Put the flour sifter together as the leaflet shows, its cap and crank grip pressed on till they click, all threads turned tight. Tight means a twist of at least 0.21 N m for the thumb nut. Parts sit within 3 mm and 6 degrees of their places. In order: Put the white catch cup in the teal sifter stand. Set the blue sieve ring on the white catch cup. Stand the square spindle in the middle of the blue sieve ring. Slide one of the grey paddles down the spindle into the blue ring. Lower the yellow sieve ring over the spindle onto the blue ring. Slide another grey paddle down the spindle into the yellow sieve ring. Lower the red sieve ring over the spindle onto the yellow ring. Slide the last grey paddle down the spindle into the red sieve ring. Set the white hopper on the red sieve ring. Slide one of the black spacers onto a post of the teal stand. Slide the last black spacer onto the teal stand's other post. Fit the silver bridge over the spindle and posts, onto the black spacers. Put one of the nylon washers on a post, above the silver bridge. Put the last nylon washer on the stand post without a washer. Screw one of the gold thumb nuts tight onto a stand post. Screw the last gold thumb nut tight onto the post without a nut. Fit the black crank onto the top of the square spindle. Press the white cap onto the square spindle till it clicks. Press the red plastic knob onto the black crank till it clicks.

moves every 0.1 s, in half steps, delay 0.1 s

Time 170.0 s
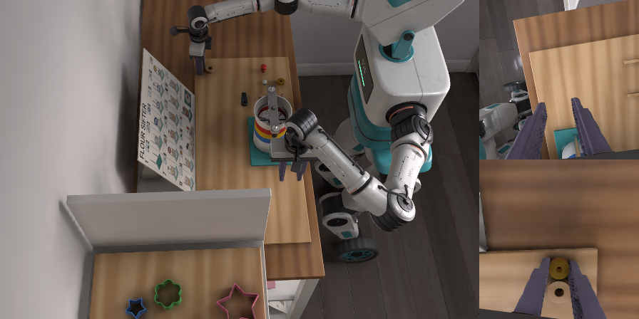C560 R472891571500600500512500599029e545814586 L543830425500600500400500496038e599789382

hold
R500484500
R500464500500498500500
R504440496500492500500
R513424489500484500500
R531424471500478500500e516444541
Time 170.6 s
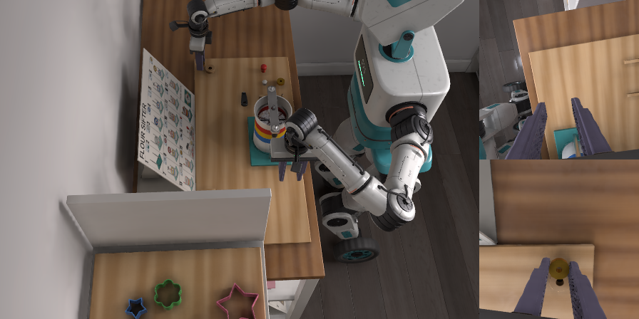C560 R472881570500600500508500600029e545810587 L543830425500600500400500496038e599789382

R552434451500472498500
R565440442500470498500
R568440437498470498500
R568440435498470498500
R568442435500468498500
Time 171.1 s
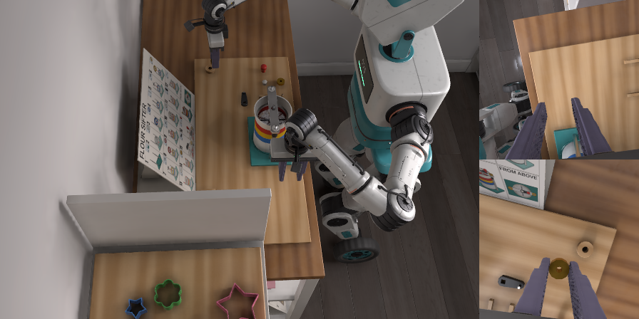C560 R489861554499600500478500598029e550795599 L543830425500600500400500496038e599789382

R568442435500468498500
R568442433500470498500
R568442435500470498500
R568442435500468498500
R568440433498468498500e506462477
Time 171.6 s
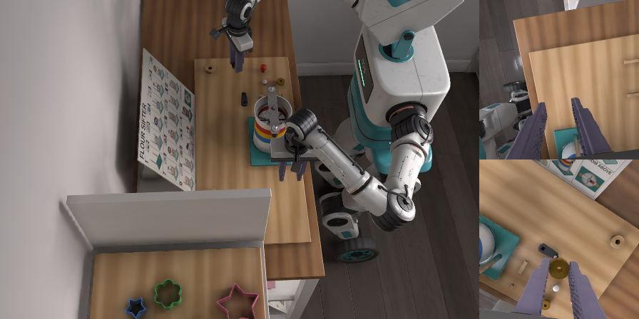C560 R506847538499600500453499588029e552788598 L543830425500600500400500496038e599789382

R566442435500470498500
R566442435500470498500
R566442437500470498500
R564444440500470500500
R559450444500474500500
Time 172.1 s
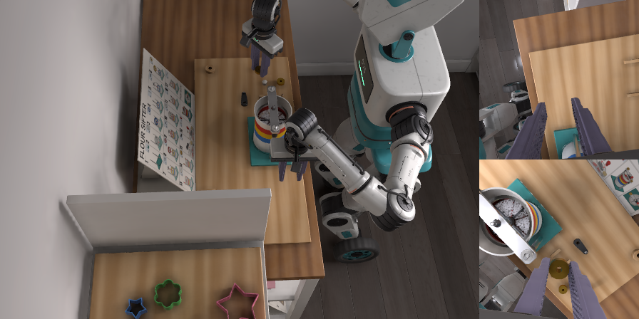C560 R525830520500600500429500570029e553778590 L543830425500600500400500496038e599789382

R542464460500480498500
R526476473500488498500
R513488487498494498500
hold
hold
